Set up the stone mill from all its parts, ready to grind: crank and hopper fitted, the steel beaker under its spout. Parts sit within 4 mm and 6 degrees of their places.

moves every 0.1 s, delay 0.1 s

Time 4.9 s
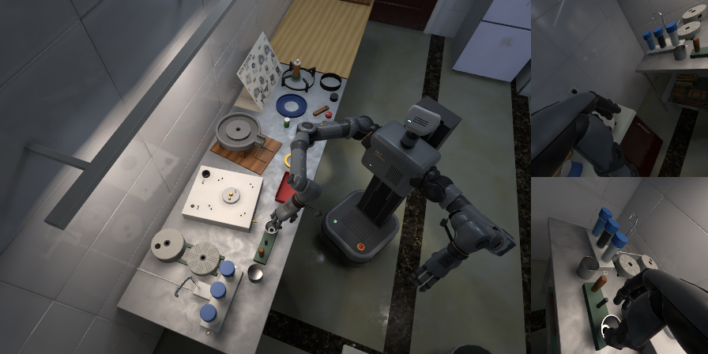C558 R514822392500600501405501467034t517520624i526570625m506571625r485572621e545786487 L639782333501600499577500564096t517513622i529394623m506393625r482393621e724794365

R463530484499511501500t500503500i500498500m500497500r500497500
R471525487499509501500r500497500
R480518491499506501500t500504498i500496499m500497499
R489513494499504501500t500502500i500499500m500499500
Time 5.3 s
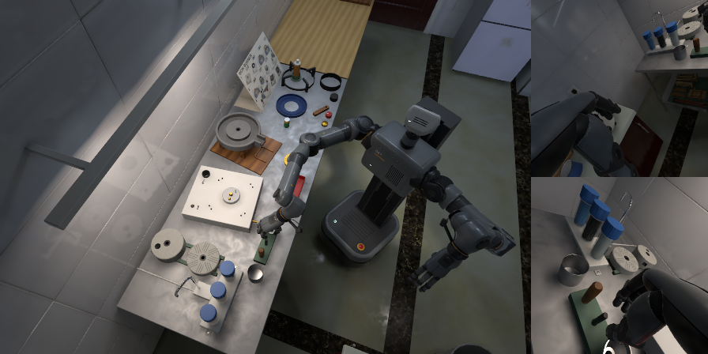C558 R500833386500600500402500480027t517524624i525568625m506568625r486568621e549790476 L639783333501600499577500564096t517513622i529394623m506393625r482393621e724794365

R495507498
Ri500502500
R500499500500500500500i500501500
hold
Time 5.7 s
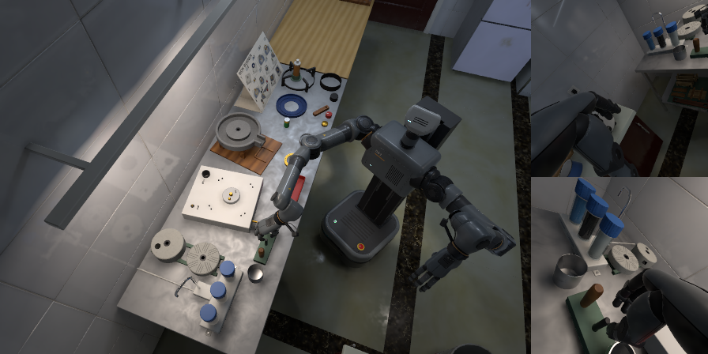C558 R499835385500600500402500482025t517526624i525568625m506568625r486568621e550791475 L639782333501600499577500564096t517513622i529394623m506393625r482393621e724794365

hold
hold
R500500500
R500503500
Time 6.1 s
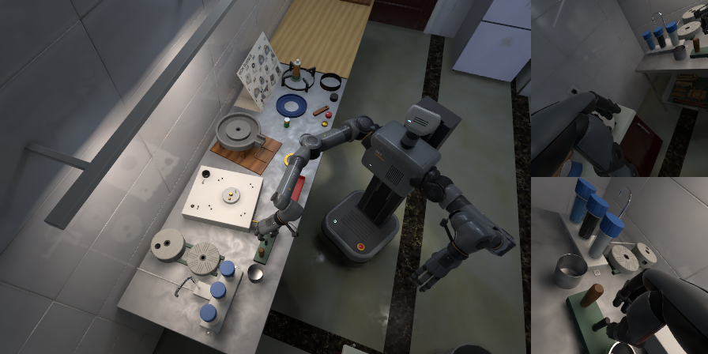C558 R499835385500600500402500482026t517526624i525568625m506568625r486568621e550791475 L639782333501600499577500564096t517513622i529394623m506393625r482393621e724794365

R499509500
R498515501
R498521501
R498523500
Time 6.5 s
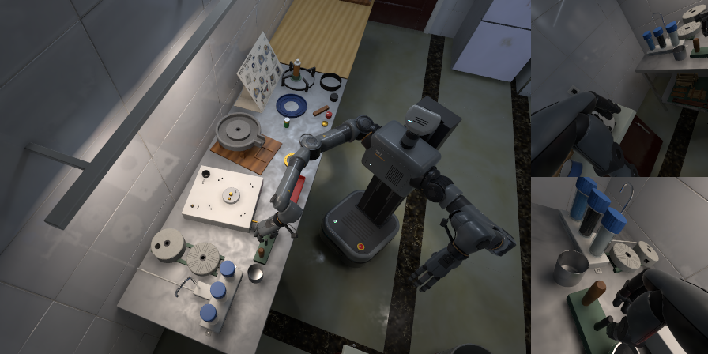C558 R498841385500600500402500482026t517526624i525568625m506568625r486568621e549794475 L639782333501600499577500564096t517513622i529394623m506393625r482393621e724794365

R499521500
R500517500499500501500
R500513501
R500507501
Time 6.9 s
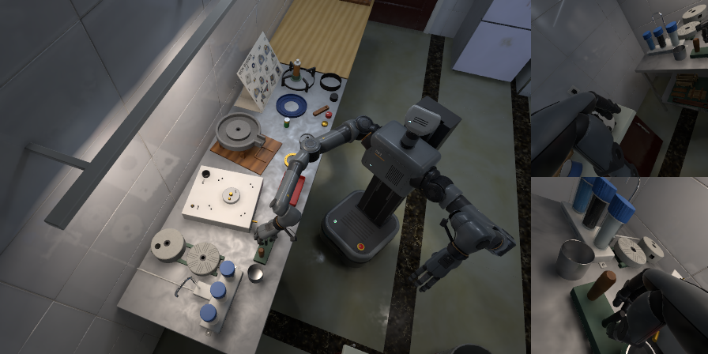C558 R498849385499600499402499482026t517526624i525568625m506568625r486568621e549797475 L639783333501600499577500564096t517513622i529394623m506393625r482393621e724794365

hold
hold
hold
Rt500506500i500495500m500495500r500495500
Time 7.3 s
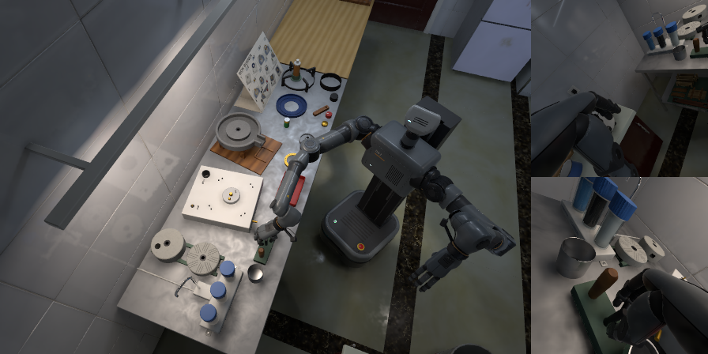C558 R498849385499600499402499482026t517526624i525568625m506568625r486568621e549797475 L639782333501600499577500564096t517513622i529394623m506393625r482393621e724794365

hold
Rt500506500i500495500m500495500r500494500
Rt500506500i499495500m500495500r501494500
Rt500505500i500495500m500495500r500494500
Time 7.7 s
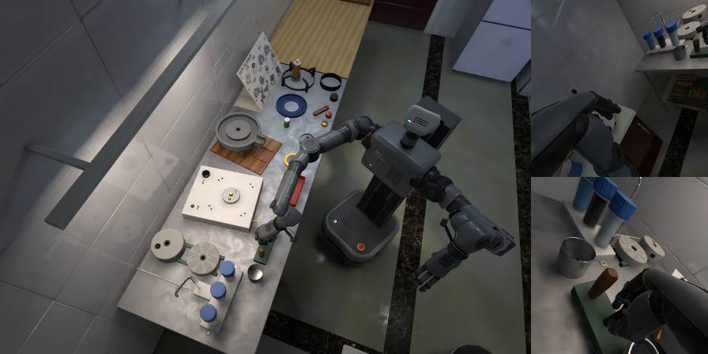C558 R498849385499600499402499482013t517532624i525562625m506562625r486562621e549797475 L639782333501600499577500564096t517513622i529394623m506393625r482393621e724794365

Rt500505500i499495500m500495500r500495500
Rt500503499i500498499m500499499
Rt500507498i500497499m500499499r500496500
Rt501510496i500496498m500498498
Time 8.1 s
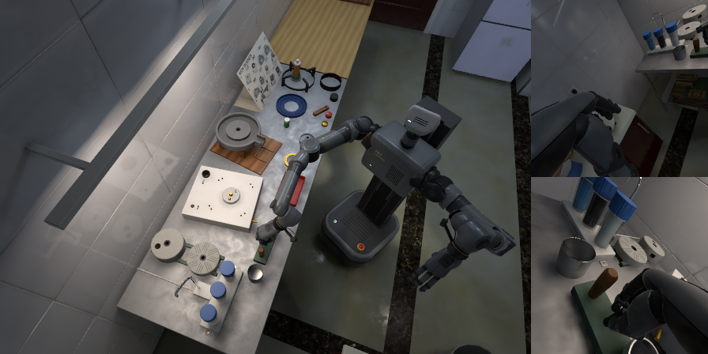C558 R498849385499600499402499482007t517536624i525559624m506560625r487557621e549797475 L639782333501600499577500564096t517513622i529394623m506393625r482393621e724794365

Rt501510497i500495499m500497499
Ri500494498m500495498r500498500
hold
hold
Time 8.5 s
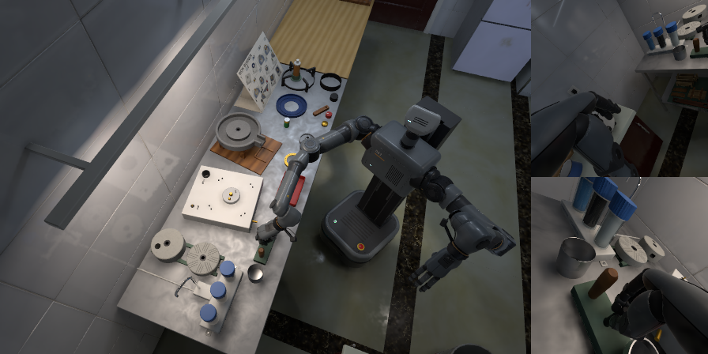C558 R498849385499600499402499482005t517537623i525558624m506559624r487554621e549797475 L639782333501600499577500564096t517513622i529394623m506393625r482393621e724794365

R500488500t501509497
R499475501
R498461506e497487505
R497454513501501500500
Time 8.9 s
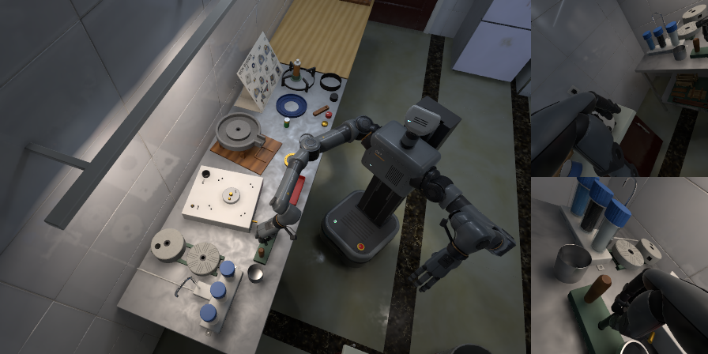C558 R498840386499600499402499482005t517537623i524558624m506559624r487553621e549794477 L639783333501600500577500564096t517513622i529394623m506393625r482393621e724794365

R491454528500504500500
R486459542500506500500
R483467553500508499500
R482473557500509499500
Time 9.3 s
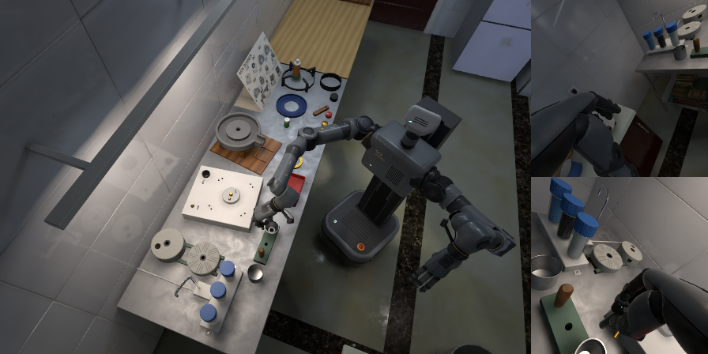C558 R492822403499600499400499490005t517537623i524558624m506559624r487553621e544786490 L639783333501600500577500564096t517513622i529394623m506393625r482393621e724794365

R481478559500509500500
R481481561501510500500
R482485562501511499500
R482487561500511499500
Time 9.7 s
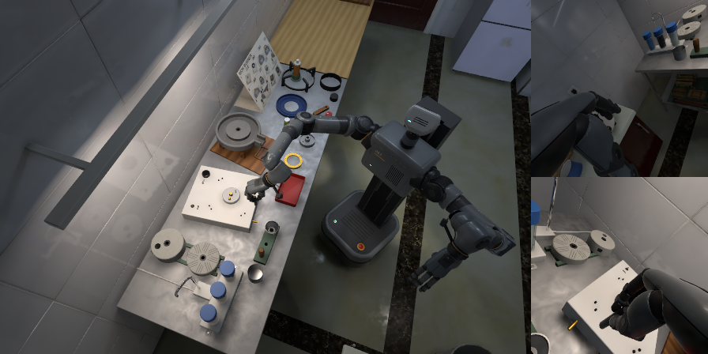C558 R484814429499600499400499505005t517537623i524558624m506559624r487553621e542783509 L639782333501600500577500564096t517513622i529394623m506393625r482393621e724794365

R482488562500511499500
R483489562501511500500
R483490562501512500500
R484491562501512500500
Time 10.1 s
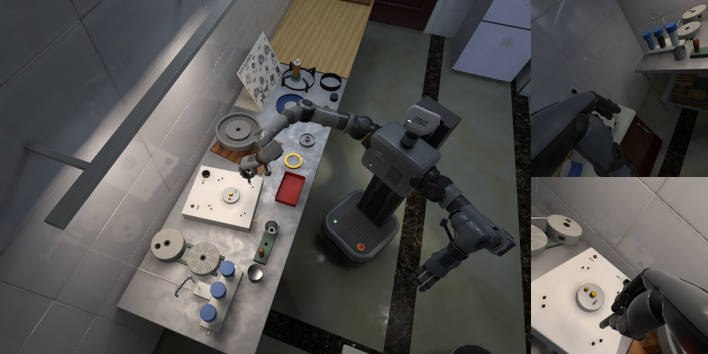C558 R476809456499600499403499523005t517537623i524558624m506559624r487553621e545780526 L639782333501600500577500564096t517513622i529394623m506393625r482393621e724794365

R484492563500513500500
R484492563500514500500
R484494563501514499500
R485495563501515499500
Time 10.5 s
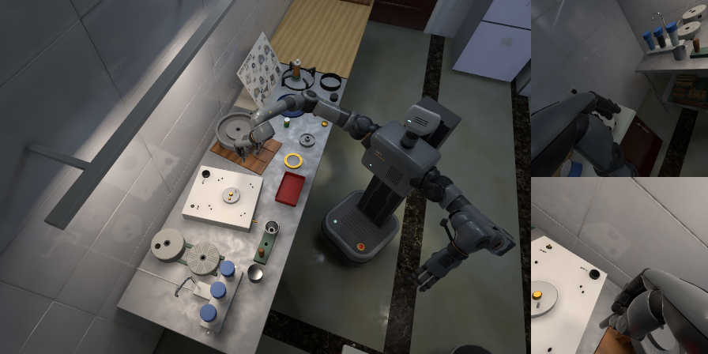C558 R469806484499600500409500542005t517537623i524558624m506559624r487553621e549778538 L639782333501600500577500564096t517513622i529394623m506393625r482393621e724794365

R486495562500516500500
R487496563500516500500
R488497563500517500500
R489499563501519500500
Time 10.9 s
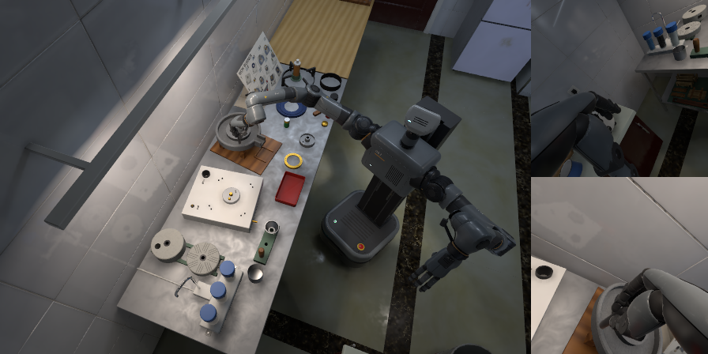C558 R463804512500600499422500563005t517537623i524558624m506559624r487553621e553777545 L639782333501600499577500564096t517513622i529394623m506393625r482393621e724794365

R491502563501521500500
R494505559500522500500
R497510548500521500500
R500516535501518500500
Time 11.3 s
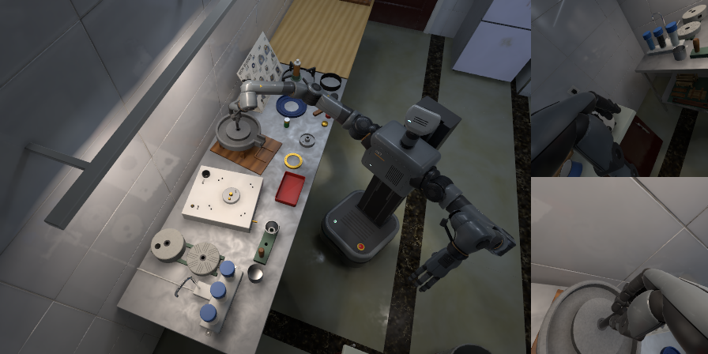C558 R460806537500600499447501585005t517537623i524558624m506559624r487553621e554778547 L639782333501600499577500564096t517513622i529394623m506393625r482393621e724794365

R502519519501512500500
R502517507501506501500
R501510501
hold
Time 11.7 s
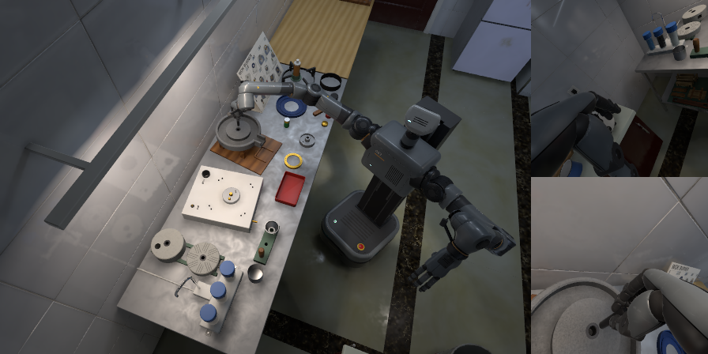C558 R460813542499600500457499590005t517537623i524558624m506559624r487553621e555779548 L639782333501600499577500564096t517513622i529394623m506393625r482393621e724794365

hold
hold
hold
hold
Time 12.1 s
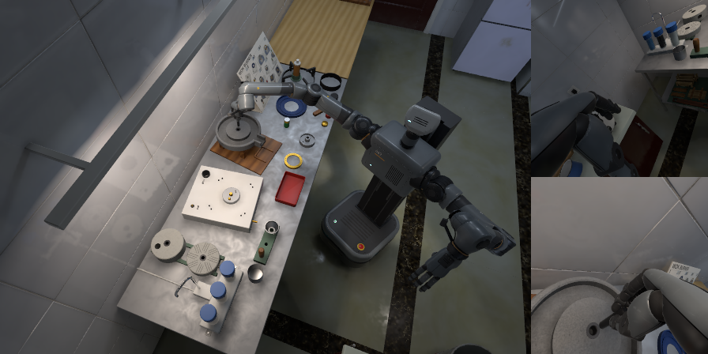C558 R460813542499600500457499590005t517537623i524558624m506559624r487553621e555779548 L639782333501600499577500564096t517513622i529394623m506393625r482393621e724794365

R500501498
R500502496501500500500
R500502495502500500500
R500502495
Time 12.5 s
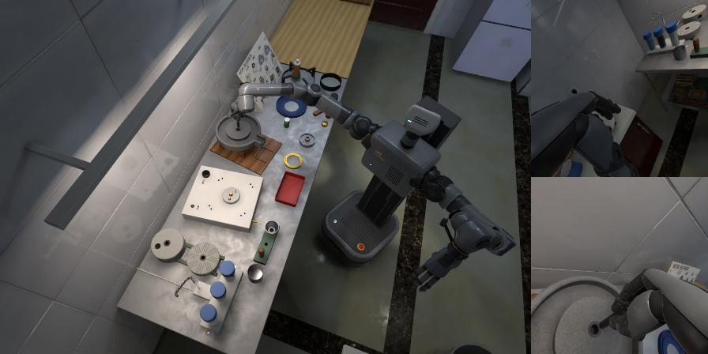C558 R460814541499600502457498590005t517537623i524558624m506559624r487553621e554779548 L639782333501600499577500564096t517513622i529394623m506393625r482393621e724794365

R500502496501500500500
R500502496502500501500
R500502496
R500502496501500500500
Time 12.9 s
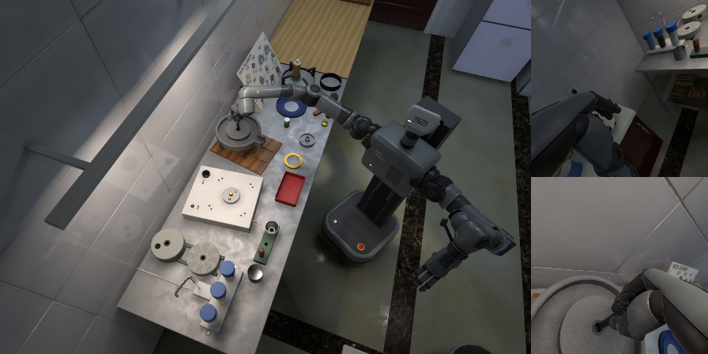C558 R460815539498600504457496590005t517537623i524558624m506559624r487553621e554780547 L639782333501600499577500564096t517513622i529394623m506393625r482393621e724794365

R500503497
R500503498
R500504499
R500504500
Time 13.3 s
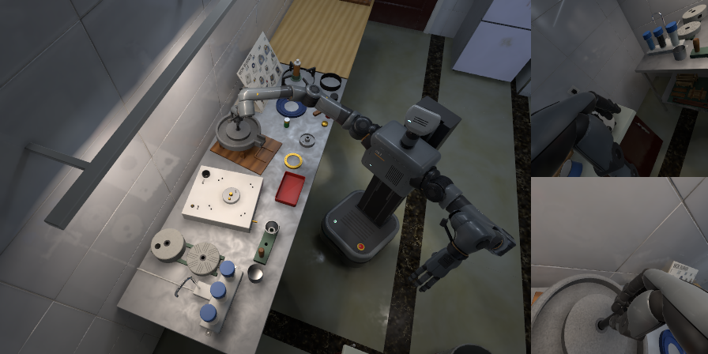C558 R460817538498600504457495590005t517537623i524558624m506559624r487553621e553780547 L639782333501600499577500564096t517513622i529394623m506393625r482393621e724794365

R500504501
R500505500
R500505500
R500504500
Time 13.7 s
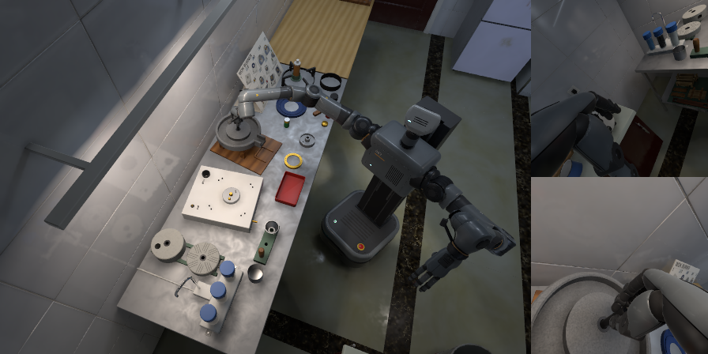C558 R459819538498600504457495590005t517537623i524558624m506559624r487553621e553781547 L639782333501600499577500564096t517513622i529394623m506393625r482393621e724794365

R501504500
R501504500
R500505500
R500504500
